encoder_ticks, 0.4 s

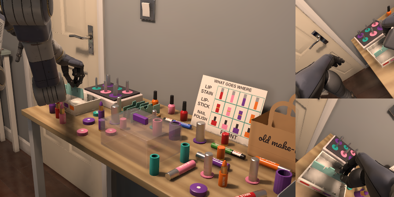R joints -48 34 -14 73 -31 -87 61, 445 155 112, 9 -4 -100, 99 -5 9, 0, tips 14 40 124, 23 52 125, 6 53 125, -10 42 56, -22 41 51. L joints 28 17 18 119 22 -107 -35, 382 379 192, 0 0 -100, -100 0 0, 96, tips 15 12 123, 21 -106 124, 4 -106 125, -13 -107 122, -28 -104 102. Torso joints 648. Base. Camera -341 -1016 539, 68 65 -33, 70 -72 2
1496,2429,1884,2882,1700,1054,2737,0,14,40,124,23,52,125,6,53,125,-10,42,56,-22,41,51,2369,2236,2254,3403,2297,833,1648,96,15,12,123,21,-106,124,4,-106,125,-13,-107,122,-28,-104,102,648,0,0,2048

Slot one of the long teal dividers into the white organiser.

1495,2425,1884,2872,1699,1068,2748,0,16,56,118,21,44,122,6,47,121,-11,42,56,-21,40,52,2369,2236,2254,3402,2297,833,1648,96,15,12,123,21,-106,124,4,-106,125,-13,-107,122,-28,-104,102,648,0,0,2048
